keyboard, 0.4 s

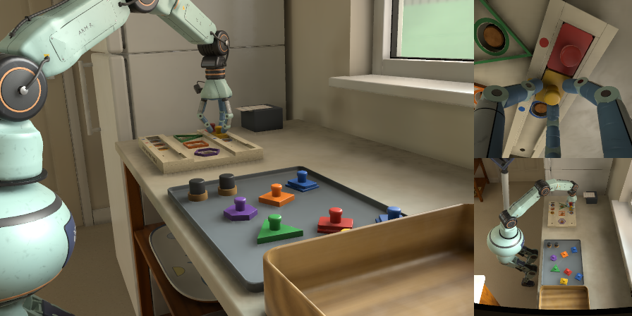R -71 270 1379, 0 100 -1, 97 0 23, 31, tips 0 -24 147, 19 11 146, -21 12 146. Base. Camera 321, -1 26 97, 100 5 0

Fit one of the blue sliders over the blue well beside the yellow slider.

> d6 r28 s13 z3 thumb 0 -1 0 index 2 1 0 middle -1 1 0
